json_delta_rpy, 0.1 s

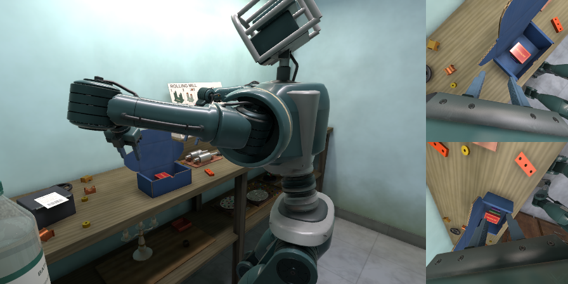R 429 -120 174, 19 33 -93, -94 -22 -27, 40. L 522 138 168, 17 -40 -90, -97 -25 -7, 50. Base. Camera -123 724 449, 45 -85 -27, -88 -47 0

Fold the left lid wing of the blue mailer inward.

{"right": {"position": {"x": 2.6, "y": -4.6, "z": 4.7}, "rotation": {"roll": 3.0, "pitch": 0.7, "yaw": -5.6}}, "left": {"position": {"x": 4.8, "y": 2.2, "z": 3.9}, "rotation": {"roll": -0.7, "pitch": -1.5, "yaw": -5.8}}}
